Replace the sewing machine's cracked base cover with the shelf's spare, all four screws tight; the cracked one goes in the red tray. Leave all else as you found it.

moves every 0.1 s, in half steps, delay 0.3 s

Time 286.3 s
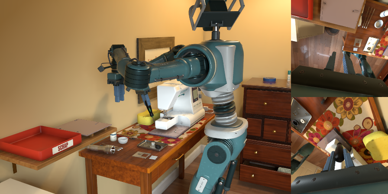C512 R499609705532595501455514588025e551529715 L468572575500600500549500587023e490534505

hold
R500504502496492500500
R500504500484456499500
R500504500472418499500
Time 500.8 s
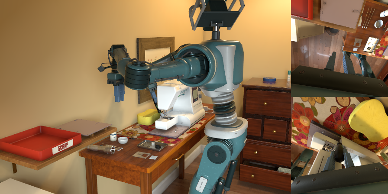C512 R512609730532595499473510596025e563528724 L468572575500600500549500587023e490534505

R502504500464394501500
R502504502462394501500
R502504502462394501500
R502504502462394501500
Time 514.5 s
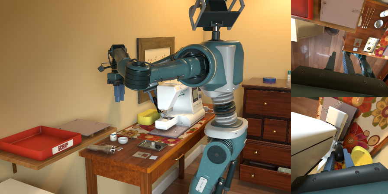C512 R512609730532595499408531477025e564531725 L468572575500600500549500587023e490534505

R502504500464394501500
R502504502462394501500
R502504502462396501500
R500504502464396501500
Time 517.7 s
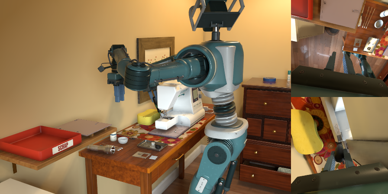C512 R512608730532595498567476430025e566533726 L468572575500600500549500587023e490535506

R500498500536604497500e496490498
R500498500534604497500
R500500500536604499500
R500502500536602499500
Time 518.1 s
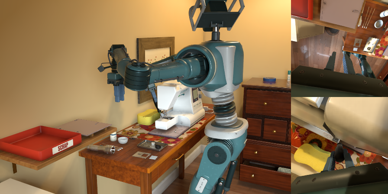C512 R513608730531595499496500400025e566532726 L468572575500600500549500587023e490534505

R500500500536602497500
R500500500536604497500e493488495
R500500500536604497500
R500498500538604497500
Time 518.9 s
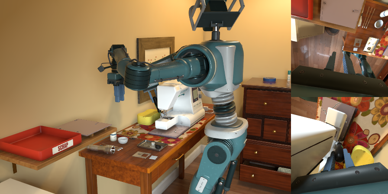C512 R512608730532595498406532512025e564529725 L468572575500600500549500587023e490534505

R500498500536604497500
R500500500534596497500
R502504500522560498500
R504506502
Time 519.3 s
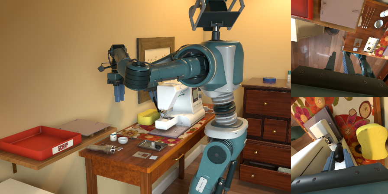C512 R512608730531595498438522575025e564529725 L468572575500600500549500587023e490534505

R504506502
hold
hold
R500504500
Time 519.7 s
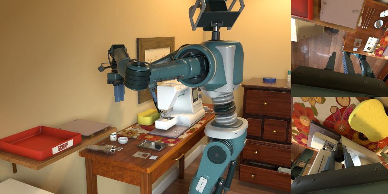C512 R512609730531595498479509597025e564528725 L468572575500600500549500587023e490534505

R500506500498492498500
R500504500486456499500
R502504500472418501500e500502500
R502504500464398501500
R502504500464394501500
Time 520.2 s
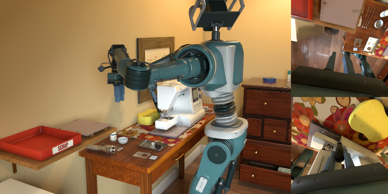C512 R512609730532595498477509597025e563528725 L468572575500600500549500587023e490534505

R502504500464396501500
R502504502464396501500
R502504502462394501500
R502504502462394501500
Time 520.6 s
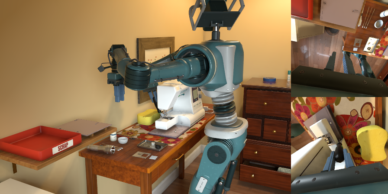C512 R512609730532595499422527556025e564529725 L468572575500600500549500587023e490534505

R502504500464396501500
R502504502464396501500
R502504502462394501500
R502504502462394501500e504502502
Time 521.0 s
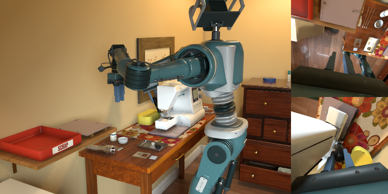C512 R512609730532595499411530467025e565531725 L468572575500600500549500587023e490534505

R502504500464396501500
R502504500464396501500
R502504502464396501500
R500504502464396501500
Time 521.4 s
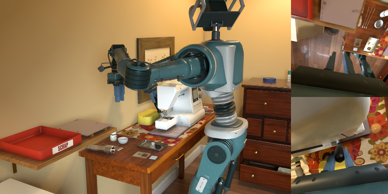C512 R512609730532595499454514412025e565532726 L468572575500600500549500587023e490534505

R500504502464396501500
R500504502464396501500
R502504502462396501500
R502504500464396501500
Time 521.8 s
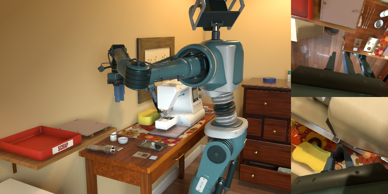C512 R512609730532595499539486409025e565534726 L468572575500600500549500587023e490534505

R500504500464396501500e502500500
R500504502462396501500
R500504500462396501500
R500504500464396503500
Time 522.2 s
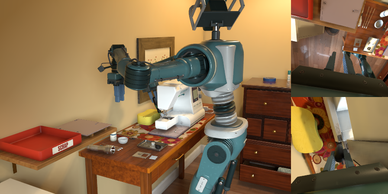C512 R512609730532595499586470459025e566535726 L468572575500600500549500587023e490534505

R500504500464396503500
R500504500464396501500
R500504500464396501500
R500502500466402501500
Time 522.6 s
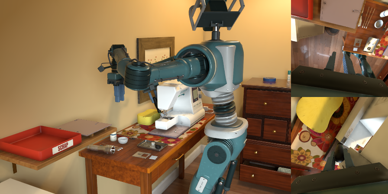C512 R512609730532595499583473549025e566536726 L468572575500600500549500587023e490534505

R500500500478440502500e500494500
R500496500494486501500
R500494500514540501500
R500496500528582499500
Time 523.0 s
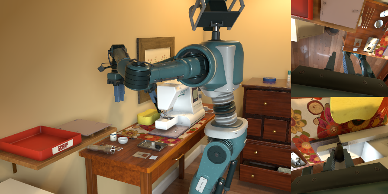C512 R512609730532595499528492596025e566536726 L468572575500600500549500587023e490534505

R500498502534600499500
R500500502536604499500
R500498500536604499500
R502498500536604499500
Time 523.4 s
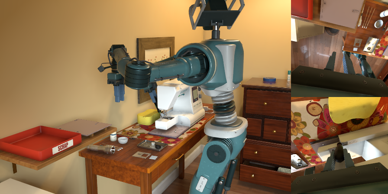C512 R512608730532595499553483583025e566535726 L468572575500600500549500587023e491533505

R502498500536604499500
R502500500534604499500e498490500 Le498500500
R500500500534604499500
R500498500536604499500
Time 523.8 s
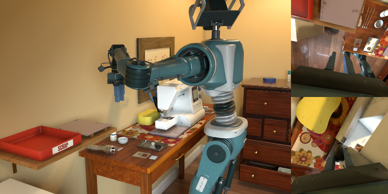C512 R512608730532595499595469505025e566535726 L468572575500600500549500587023e491533505

R500498500536604497500
R502500500536604497500
R500500500536604499500
R500500500536604499500
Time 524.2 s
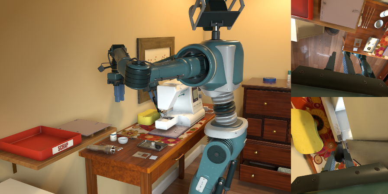C512 R512608730531595498567477430025e566533726 L468572575500600500549500587023e491533505

R500500500536604499500
R500500498536604499500e496488498 Le500500498
R500498498536604499500
R500498500536604497500
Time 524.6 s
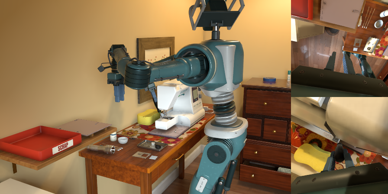C512 R512608730531595498506496400025e566533726 L468572575500600500549500587023e491533505

R500500500536604497500
R500500500536604499500
R500500500536604499500
R500500500536604497500
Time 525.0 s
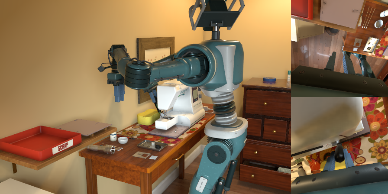C512 R512608730532595498427523435025e565531726 L468572575500600500549500587023e491533505

R500500500536604497500e493486495
R500498500536604497500
R500498500536602499500
R500500502536602499500
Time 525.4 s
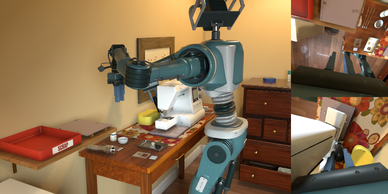C512 R512608730532595498406532512025e565529725 L468572575500600500549500587023e491533505

R500500502536604497500
R500500502534598497500
R502500500522560498500
R502500500508520499500
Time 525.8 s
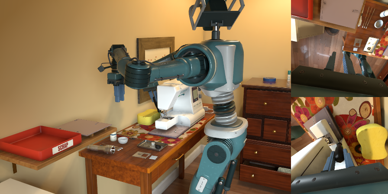C512 R512608730531595499437522575025e564528725 L468572575500600500549500587023e491533505

hold
hold
hold
hold
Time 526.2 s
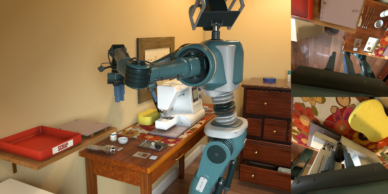C512 R512608730531595498479509597025e564527725 L468572575500600500549500587023e491533505

R500502502
R502506502
R502506500
hold
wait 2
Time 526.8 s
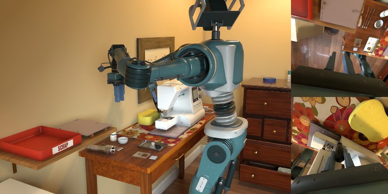C512 R512609730531595498478509597025e564528725 L468572575500600500549500587023e491533505

R500504502486458499500
R500504500470414501500
R500504500464396501500
R500504500464396501500
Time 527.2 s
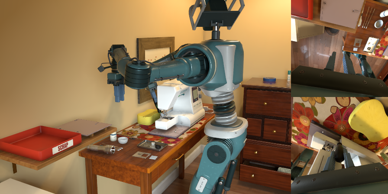C512 R512609730531595498475510596025e563528725 L468572575500600500549500587023e491533505

R502504500464396501500
R502504500464394503500
R502504502464394503500
R502504502464396501500
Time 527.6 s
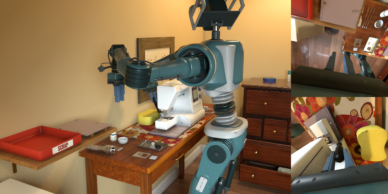C512 R512609730532595499417529548025e564530725 L468572575500600500549500587023e491533505

R500504502464396501500e504504502
R502504502464396501500
R502504502464396503500
R502504500464394503500
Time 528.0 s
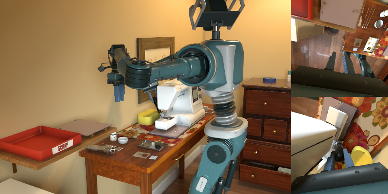C512 R512609730532595499408531477025e565531725 L468572575500600500549500587023e491533505

R500504500464394501500
R500504502462396501500
R500504502462396501500
R502504500464396503500e504500502 Le498500500
